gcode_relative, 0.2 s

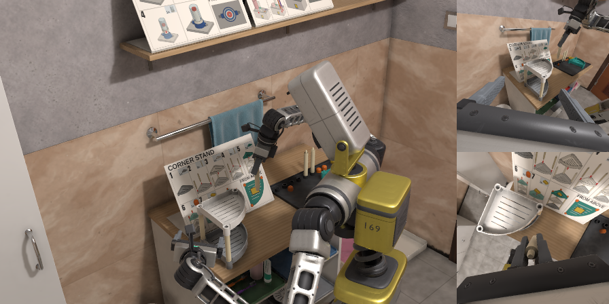R 409 -90 297, 32 10 -94, 30 -95 0, 17. L 356 320 293, 48 -84 -24, -88 -45 -17, 110. Base. Camera -363 1192 1171, 50 -73 -47, -84 -54 -6

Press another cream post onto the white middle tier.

T1 G91 G1 X-4.4 Y45.0 Z3.4 A0.0 B-0.4 C4.1 S0.2
